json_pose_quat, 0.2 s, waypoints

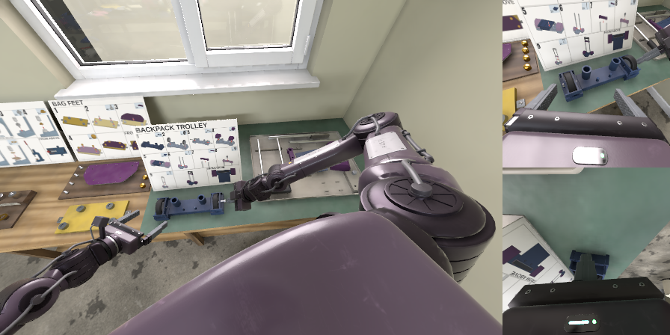R 430 -112 38, 43 43 -79, -88 41 -26, 0. L 465 174 126, 51 -61 -60, -77 -64 0, 110. Base. Head -30 54. Camera 118 -36 710, 51 -29 -81, -50 -87 0
{"right": {"position": [0.430, -0.112, 0.038], "rotation": [0.317, -0.542, 0.776, 0.057], "gripper": 0.000}, "left": {"position": [0.465, 0.174, 0.126], "rotation": [0.189, 0.812, -0.378, 0.404], "gripper": 0.110}, "base": [0.000, 0.000, 0.000], "head": [-0.525, 0.944]}

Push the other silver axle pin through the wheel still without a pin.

{"right": {"position": [0.431, -0.111, 0.038]}, "head": [-0.523, 0.944]}
